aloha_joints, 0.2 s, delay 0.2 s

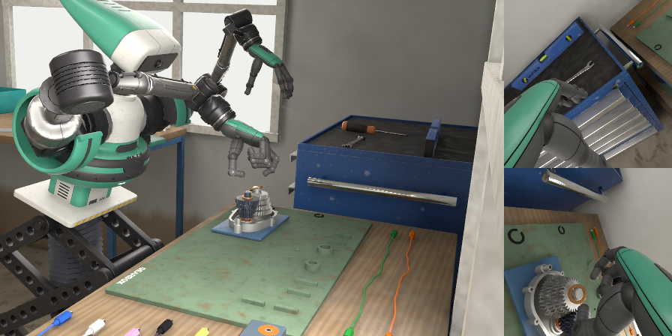R joints 140 37 -104 126 68 -73 56, 504 -39 112, 26 -27 -93, 84 53 8, 24, tips 17 20 106, 17 74 108, 6 43 74, -10 41 66, -22 40 59. L joints 56 93 16 125 103 -102 37, 380 330 265, 0 0 -100, -100 0 0, 96, tips 15 12 123, 21 -106 124, 4 -106 125, -13 -107 122, -28 -104 102. Torso joints 119. Base. Camera 963 -1169 422, -37 90 -23, 92 39 5
[0.970, 1.622, 0.283, 2.181, 1.791, -1.787, 0.641, 1.00, 0.015, 0.012, 0.123, 0.021, -0.106, 0.124, 0.004, -0.106, 0.125, -0.013, -0.107, 0.122, -0.028, -0.104, 0.102, 2.446, 0.649, -1.807, 2.199, 1.188, -1.281, 0.976, 0.25, 0.017, 0.020, 0.106, 0.017, 0.074, 0.108, 0.006, 0.043, 0.074, -0.010, 0.041, 0.066, -0.022, 0.040, 0.059, 0.119, 0.000, 0.000, 0.000]

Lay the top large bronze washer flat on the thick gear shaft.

[0.970, 1.626, 0.284, 2.180, 1.794, -1.786, 0.641, 1.00, 0.015, 0.012, 0.123, 0.021, -0.106, 0.124, 0.004, -0.106, 0.125, -0.013, -0.107, 0.122, -0.028, -0.104, 0.102, 2.421, 0.746, -1.802, 2.230, 1.226, -1.085, 0.524, 0.25, 0.017, 0.020, 0.107, 0.017, 0.074, 0.108, 0.006, 0.044, 0.073, -0.010, 0.041, 0.065, -0.022, 0.040, 0.059, 0.119, 0.000, 0.000, 0.000]
